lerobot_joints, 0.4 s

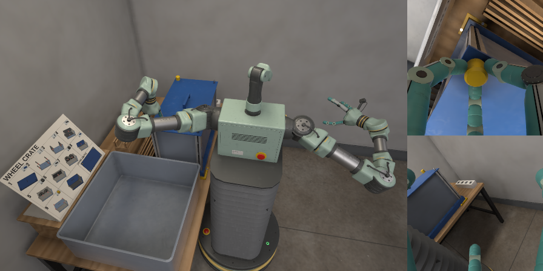R joints 122 123 -112 119 -50 60 -113, 332 -412 1041, 70 70 -13, 27 -43 -86, 142, tips 0 -82 146, 71 41 146, -71 41 146. L joints 71 139 -60 137 -109 112 26, 79 511 999, -1 8 -100, 50 86 6, 24, tips 0 21 146, 16 -10 146, -17 -10 146. Torso joints 296. Base. Camera -895 -4 1892, 71 17 -68, 21 -98 -3
{"right_j1.pos": 122.4, "right_j2.pos": 123.3, "right_j3.pos": -111.9, "right_j4.pos": 119.1, "right_j5.pos": -49.8, "right_j6.pos": 60.3, "right_j7.pos": -112.5, "right_grip.pos": 100, "right_thumb_x.pos": 0.0, "right_thumb_y.pos": -81.7, "right_thumb_z.pos": 146.4, "right_index_x.pos": 71.4, "right_index_y.pos": 41.4, "right_index_z.pos": 146.4, "right_middle_x.pos": -71.1, "right_middle_y.pos": 40.8, "right_middle_z.pos": 146.2, "left_j1.pos": 71.5, "left_j2.pos": 138.5, "left_j3.pos": -59.8, "left_j4.pos": 137.1, "left_j5.pos": -108.8, "left_j6.pos": 112.4, "left_j7.pos": 25.6, "left_grip.pos": 17, "left_thumb_x.pos": 0.0, "left_thumb_y.pos": 21.0, "left_thumb_z.pos": 145.5, "left_index_x.pos": 16.5, "left_index_y.pos": -9.7, "left_index_z.pos": 145.9, "left_middle_x.pos": -16.7, "left_middle_y.pos": -9.7, "left_middle_z.pos": 145.8, "t1.pos": 295.8, "forward.pos": 0.0, "left.pos": 0.0, "turn_left.pos": 0.0}

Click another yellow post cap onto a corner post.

{"right_j1.pos": 122.4, "right_j2.pos": 123.3, "right_j3.pos": -111.9, "right_j4.pos": 119.1, "right_j5.pos": -49.8, "right_j6.pos": 60.3, "right_j7.pos": -112.5, "right_grip.pos": 100, "right_thumb_x.pos": 0.0, "right_thumb_y.pos": -82.5, "right_thumb_z.pos": 146.9, "right_index_x.pos": 71.3, "right_index_y.pos": 41.3, "right_index_z.pos": 146.5, "right_middle_x.pos": -71.1, "right_middle_y.pos": 40.7, "right_middle_z.pos": 146.3, "left_j1.pos": 66.2, "left_j2.pos": 140.0, "left_j3.pos": -51.5, "left_j4.pos": 130.6, "left_j5.pos": -106.6, "left_j6.pos": 116.3, "left_j7.pos": 16.9, "left_grip.pos": 22, "left_thumb_x.pos": 0.0, "left_thumb_y.pos": 23.9, "left_thumb_z.pos": 145.0, "left_index_x.pos": 19.9, "left_index_y.pos": -11.9, "left_index_z.pos": 145.0, "left_middle_x.pos": -20.2, "left_middle_y.pos": -11.6, "left_middle_z.pos": 144.8, "t1.pos": 295.7, "forward.pos": -0.2, "left.pos": 0.0, "turn_left.pos": 0.0}
